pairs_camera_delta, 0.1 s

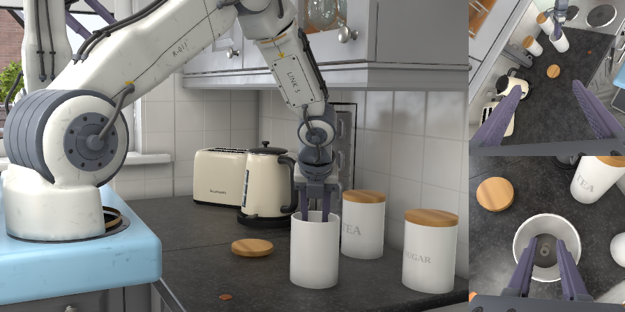R 167 130 1034, 9 77 64, 98 3 -17, 29. L -292 -278 1111, 73 68 5, -43 51 -75, 80. Camera 1310, 1 -99 -14

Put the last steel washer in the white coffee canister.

R: position x=-1 y=-36 z=-20 rotation rx=+9.0 ry=+0.3 rz=-2.0 | L: position x=+0 y=+0 z=+0
